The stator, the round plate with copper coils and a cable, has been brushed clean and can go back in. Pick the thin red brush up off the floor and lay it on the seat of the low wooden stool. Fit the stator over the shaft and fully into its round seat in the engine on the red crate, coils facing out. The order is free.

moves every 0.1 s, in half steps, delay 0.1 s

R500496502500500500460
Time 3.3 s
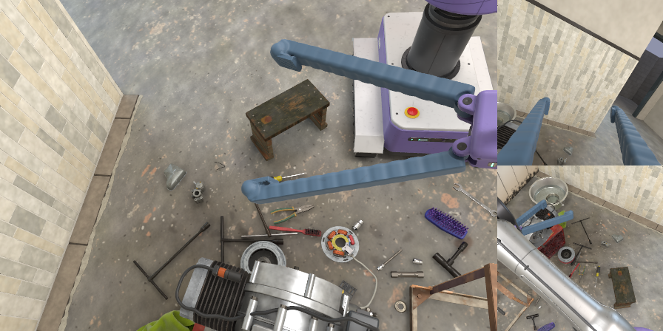C561 R491609329410529534525469592190e600486347

R502506502494504497460
R506520505489508493460
R509534507483514488460
R511542507477518485460
R509546507474520483460
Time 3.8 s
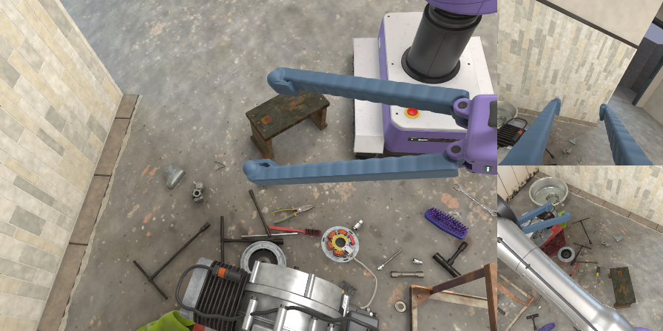C561 R492615330415537538531477592111e598486347

R511546505472520483460
R511548505474522483460
R511548505474522483482
R511548507474522483500
R511544507474522483500
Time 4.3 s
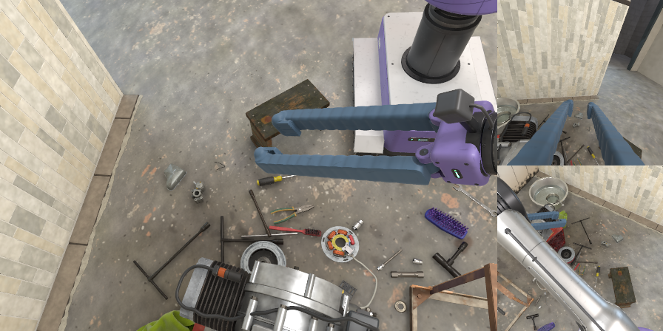C561 R495628331429556542546492589045e592484350

R511546505474522483500
R511548507476524483500
R513546508476524483500
R511548507476524485500
R511546507476526485500
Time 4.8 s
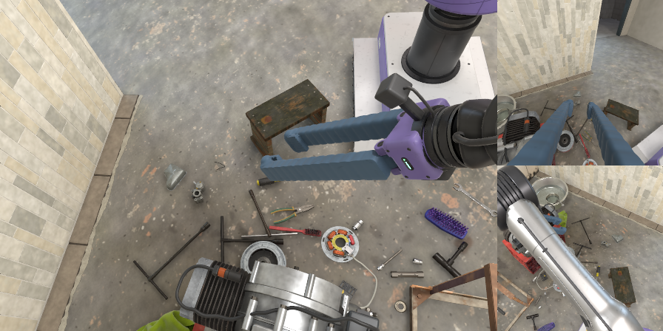C561 R498643332449576540566505575045e582482355

R511548505476526485500
R511548507477526485500
R513546506477528485500
R511548505477528487500
R511548507477528487500
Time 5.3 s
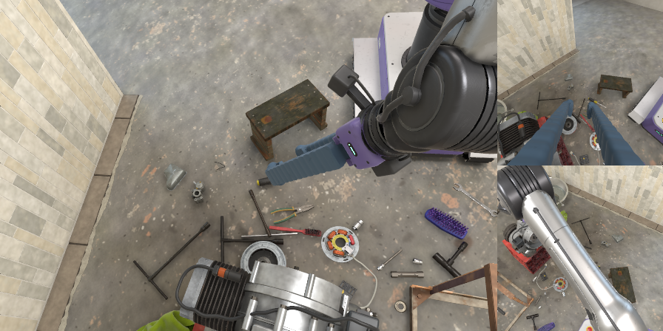C561 R502657333468588534584510554045e571482360

R513548506479528488500
R511548505479530488500
R511548505479530490500
R511546507481530490500
R511546505481530490500
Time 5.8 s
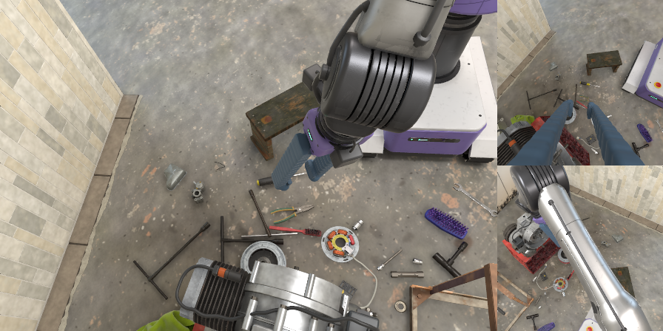C561 R505670335483596525595509529045e560485365

R511550505483532490500
R513550508483532490500
R513550506483532492500
R513548508485532492500
R511550505487532492500
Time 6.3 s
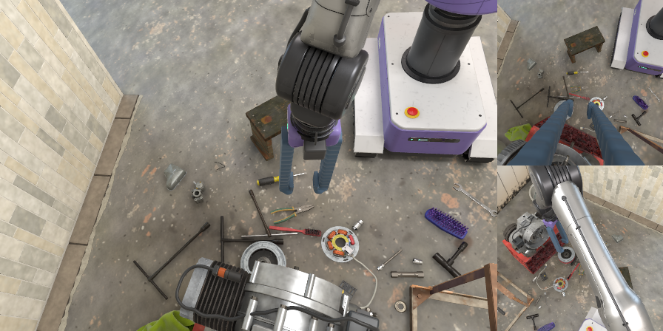C561 R508685336497599513600503498045e549491370

R511552505487534494500
R513552506487534494500
R513552508488534497500
R513552506490536497500
R515554506490536497500
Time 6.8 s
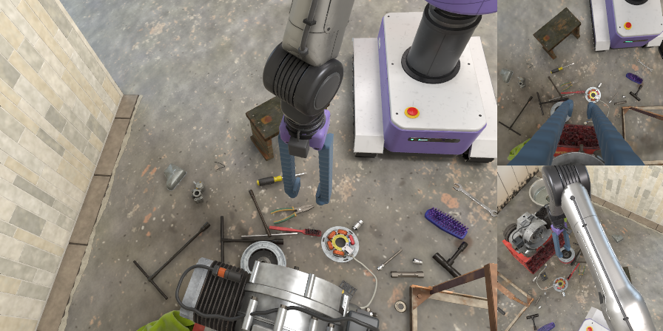C561 R512702338504600501593496463045e541499373

R511556507490534499500
R513558508492534501500
R513560506494536501500
R513562506496536502500
R513564506496536504500
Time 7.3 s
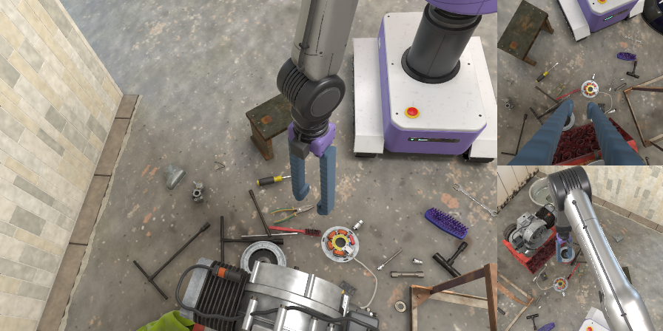C561 R515719339504600493575493434045e537510373

R515566506497536506500
R515568508499534508500
R513570506501534510500
R513570508501534512500
R513572506502534514500
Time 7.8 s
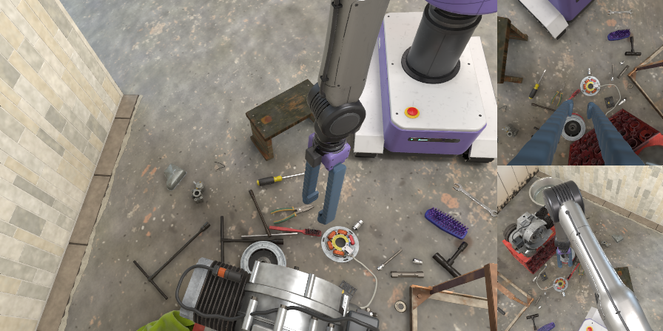C561 R519739341495600493549496413045e539526367

R512574503502532516500
R509576505504530519500
R508578505504530521500
R502580504502530522500
R496582504499528524500
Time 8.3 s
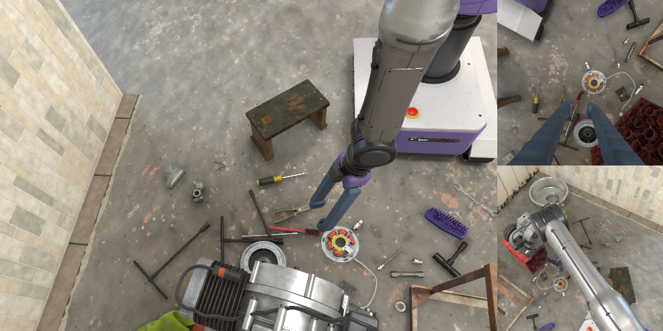C561 R522761344478598500520505402045e551548356

R490582503497526524500
R486584502497526524500
R484582500495526524500
R482576500493524523500
R482564500492520521500
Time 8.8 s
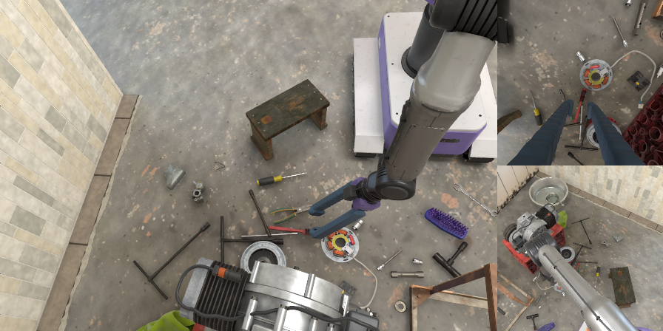C561 R520782345462592507496506400045e568578351

R484552498492516517500
R488532497492510513500
R494512495
hold
hold
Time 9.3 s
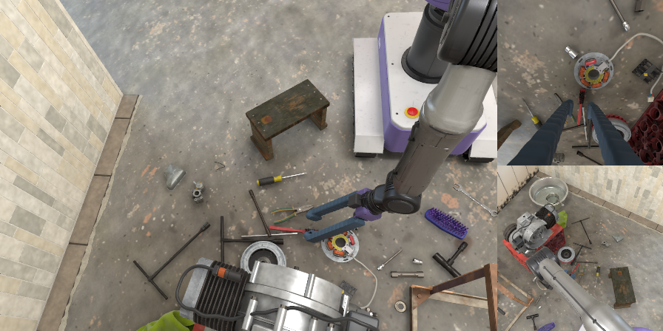C561 R517795346452587510482501402045e576597354

hold
hold
hold
R500494500
hold
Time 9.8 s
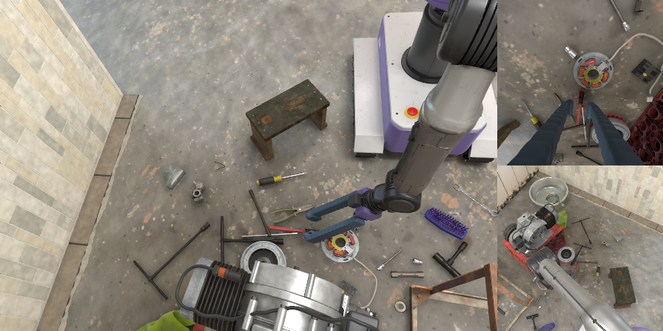C561 R517795345452587509482500402045e576597354

hold
hold
R494520499
R490542501
R490544503
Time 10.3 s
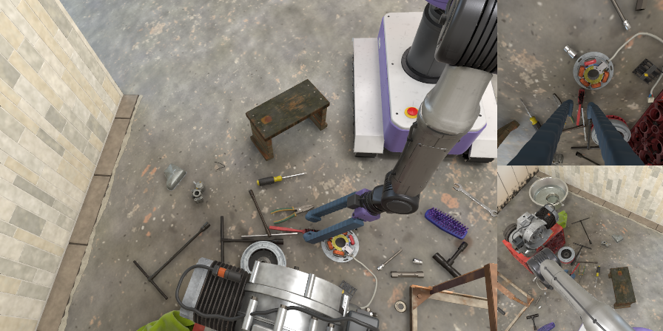C561 R516798346452587509482501402045e576598355

R492532501498498500500
R494524499
R494514499
R496506500
hold
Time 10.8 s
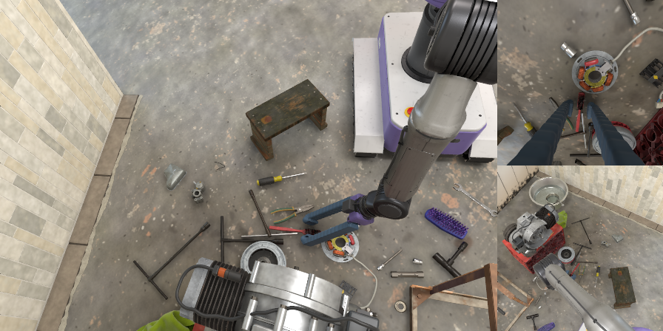C561 R514806346452587509482501402045e577608360

hold
R500496500500500500460
R500496500500500500460
R500496500500500500462
hold
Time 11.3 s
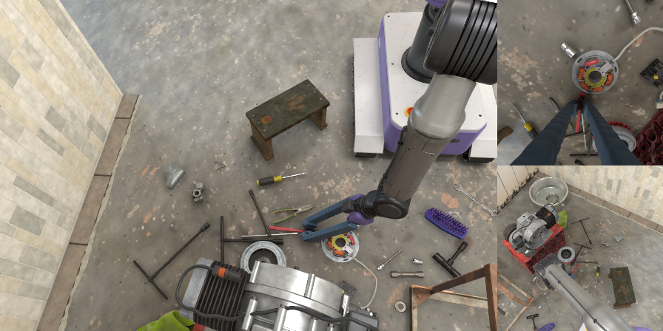C561 R514806346452587509483500402017e576609360

hold
hold
R508468499
R516438500
R515416510506496501500
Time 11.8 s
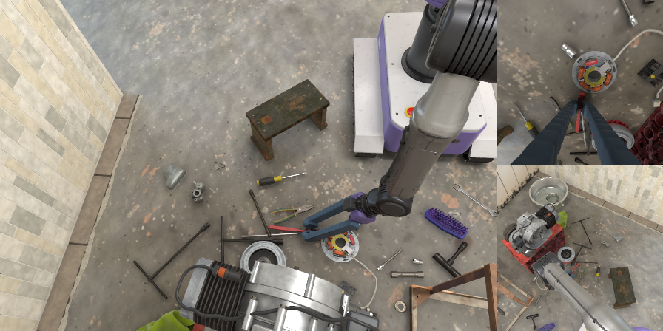C561 R515802345452587508483499401016e576606358

R510404521512492501500
R500398532516490502500
R493400542520486504500
R489404547522484504500
R488406549521484506500
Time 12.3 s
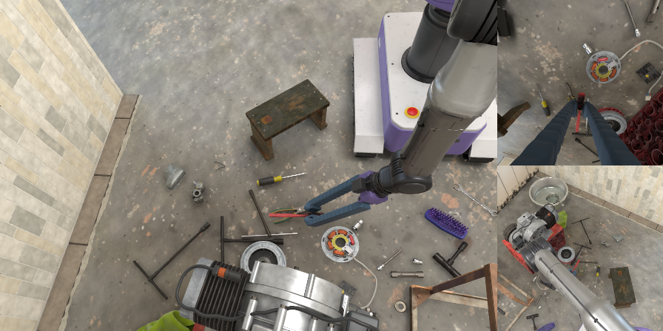C561 R516777353449586510495508400016e573581349

R489410559523482507500
R490418569523480509500
R491432579521478508500
R492442588519476506500
R493458596517478506500
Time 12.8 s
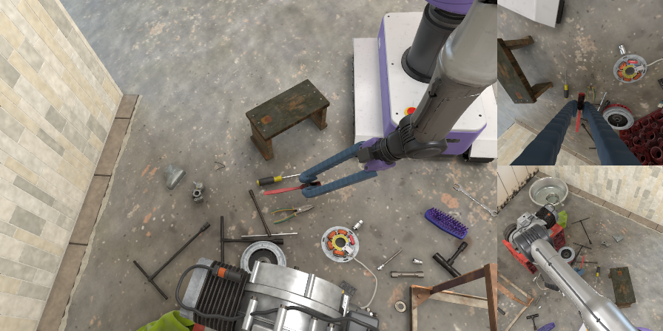C561 R514756370443581512515525404016e570563347

R495470602516480504500
R496480604512482501500
R499484602506486499500
R500486603500492496500
R499486600499496494500
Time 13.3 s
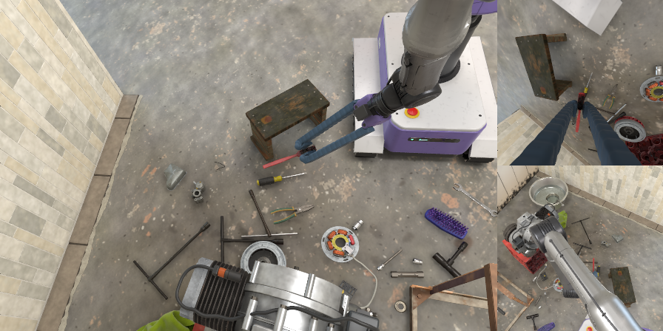C561 R513750395441580509531533411016e556563355

R499490595495500493500
R500490589491504493500
R501490581487508492500
R500490574485512494500
R500490572485512494500
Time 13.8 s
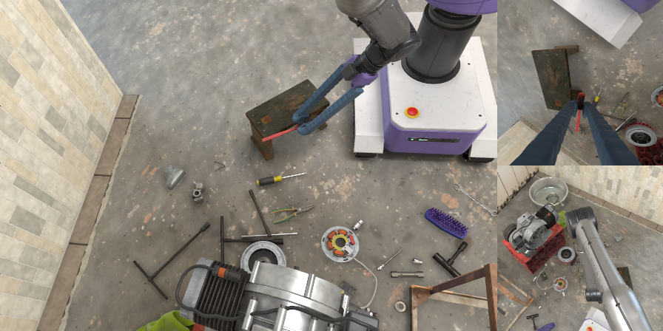C561 R513747423447585503531523408016e528565379

R500490568485514494500
R501492564484516496500
R499494560484516498500
R499502562484514498500
R499514564484514498500
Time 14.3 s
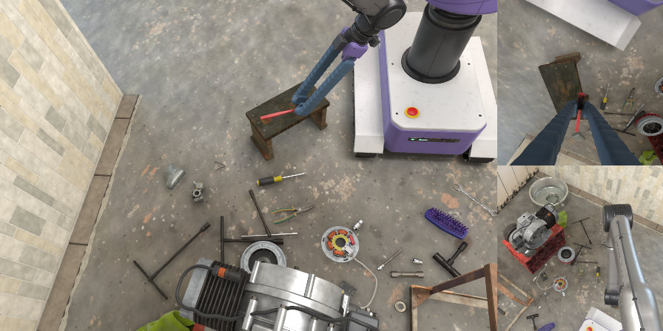C561 R513745441451587498518508402016e506568412

R499526562486512498500
R499542560492508501500
R500554552
R500552536
R500540520
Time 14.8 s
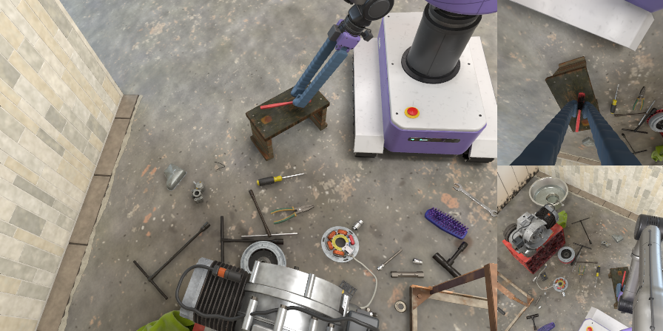C561 R513756456451587494510500401016e497580449

R501528508
R500518502
R500508500
hold
hold
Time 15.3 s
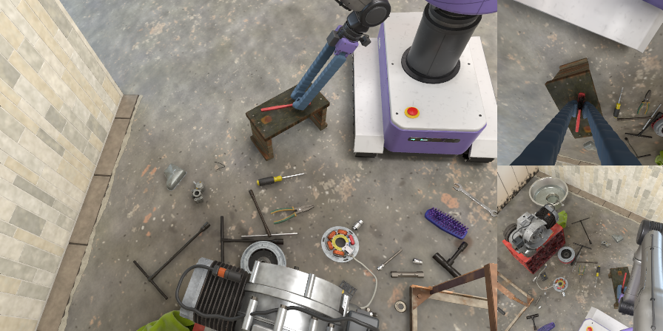C561 R513762458451587495510500401016e498586454

R500498500
hold
hold
hold
R500498500500500500534
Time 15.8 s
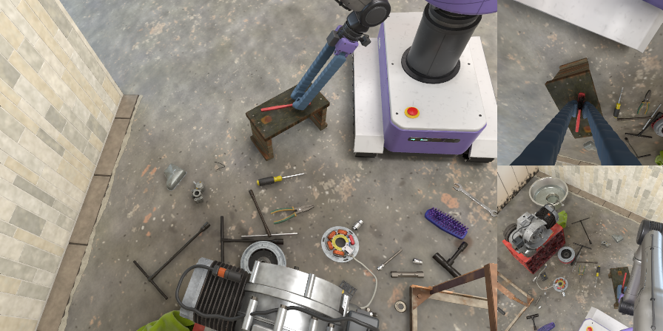C561 R513762458451587495510500401016e498586454

hold
hold
hold
R500486500
R502460500
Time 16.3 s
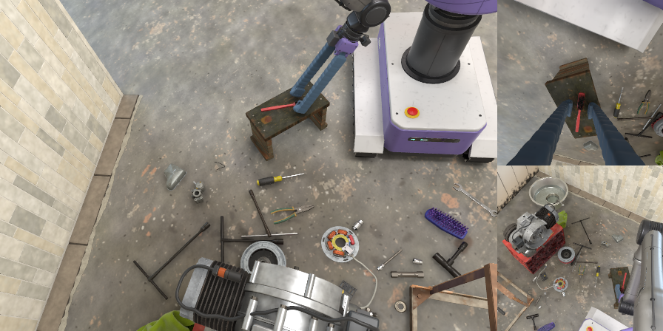C561 R513762458451587495510500401050e498586454

R503440490502498496540
R508438467507494493540
R512448447511490489540
R513470439513492487532
R513490439513494487500
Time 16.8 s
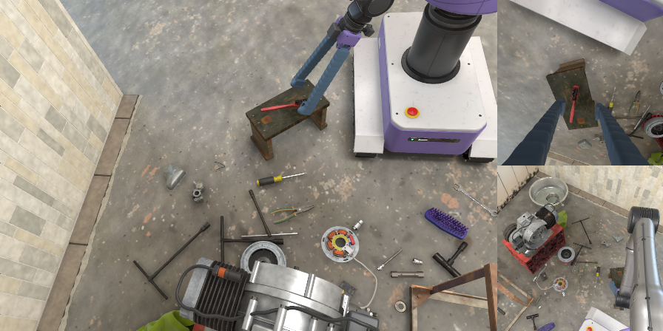C561 R515748450456590497516505401102e497571439

R515498437513494489500
R516500431513496489500
R514500425511500489500
R517500419512504487500
R518500409510510487500
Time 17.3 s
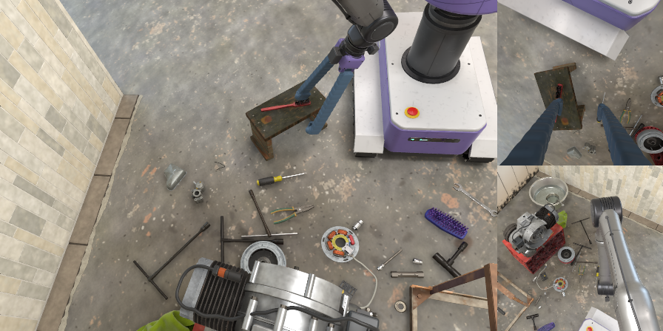C561 R519749431464593506519514403112e511557400

R521502402506516487500
R523504400502524484500
R521508400498528484500
R521512406494530483500
R518516411490532483500
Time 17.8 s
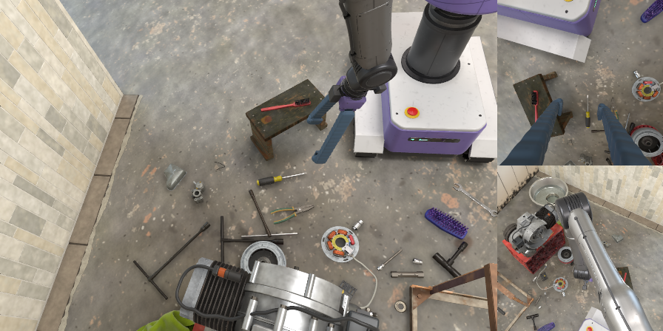C561 R525751404478596515501516401112e532544373

R517518419488532481500
R515522423486532480500
R512526427486532482500
R510528429484530482500
R506530430484528482500
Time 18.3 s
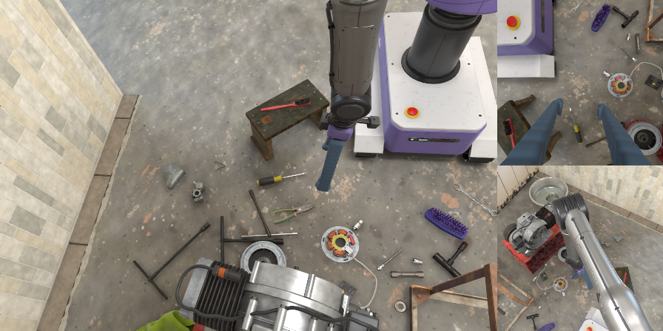C561 R531758382497599510472509404112e534544370

R504532432484528482500
R500534432484526482500
R497536433484524482500
R499540434484524484500
R503546438484524484500
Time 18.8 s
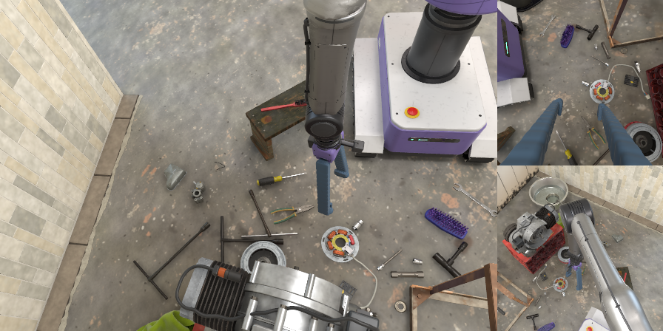C561 R536767364514599497451504413112e530554375

R503548438482524484500
R503550438480524484500
R505552438478524483500
R506550442477522485500
R506546446479520488500
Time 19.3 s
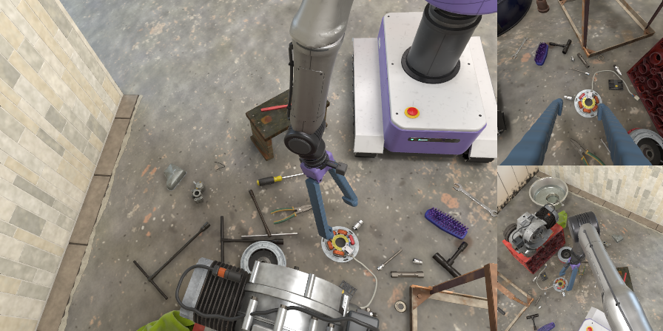C561 R539780346527594479433502426112e528573382

R503540454481518490500
R504534464483516492500
R503524476487512494500
R499514492
R496504502496504500500
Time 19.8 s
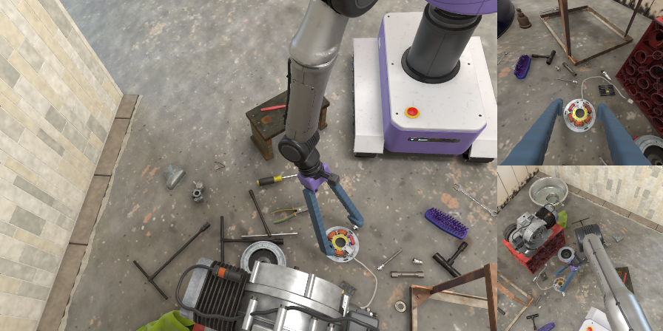C561 R541789334532588465425501434112e529591388

hold
hold
hold
hold
R500500504
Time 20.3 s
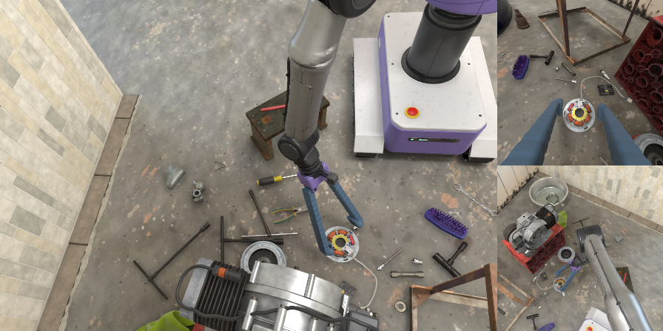C561 R540790334531588463424500435112e528592390

R499500506
hold
hold
R503516494
R503536490500498500500
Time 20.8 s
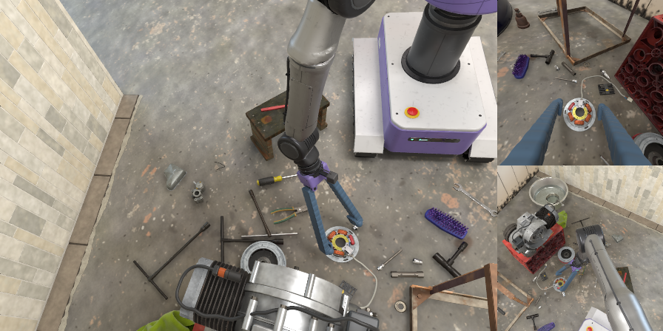C561 R540790335531588463424500435112e528593390

R505546489
R505542489
R505534492
R503524494
R503516494
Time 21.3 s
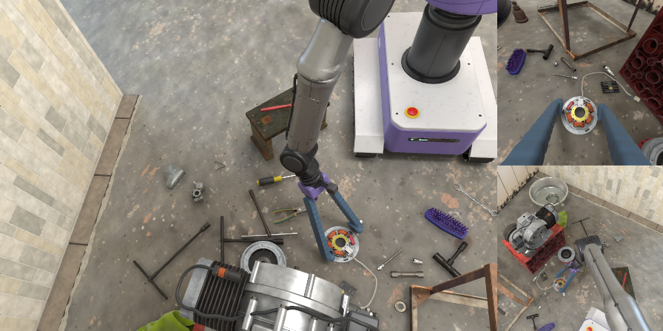C561 R542802333532588464425501434112e534606392

R502510496
R500504498
hold
hold
R498498500500500502460
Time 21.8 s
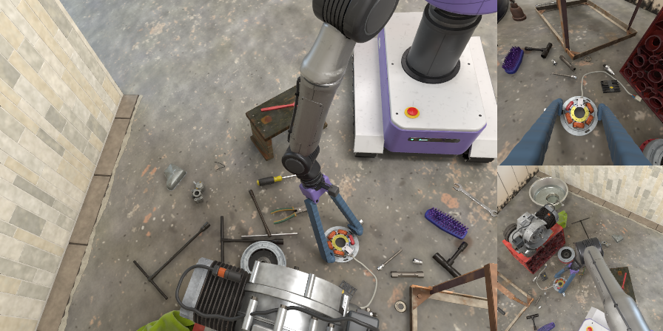C561 R542804332532588463424500435112e536609392

R500498500500500500460
R500496500500500500465
hold
hold
hold
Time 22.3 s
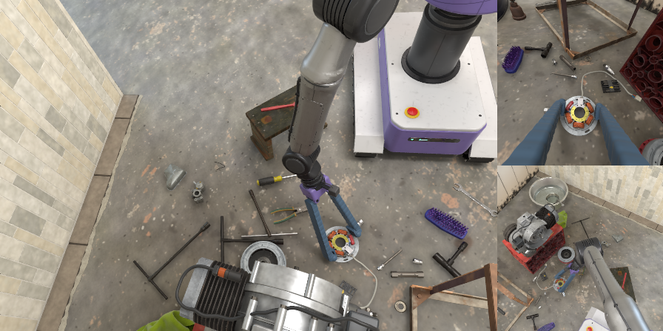C561 R542804332531588463424500435094e536609392

R498466500
R498436500498500500500
R496410498496498496500
R496396496493494493500
R491388491485490490500
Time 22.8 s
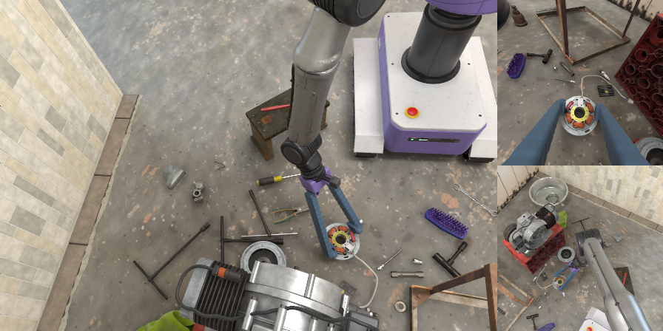C561 R541794332530587461424498435094e530597390

R487390488481490490500
R485392488477490491500
R483390486477492493500
R483392486474492495500
R481394486472492497500
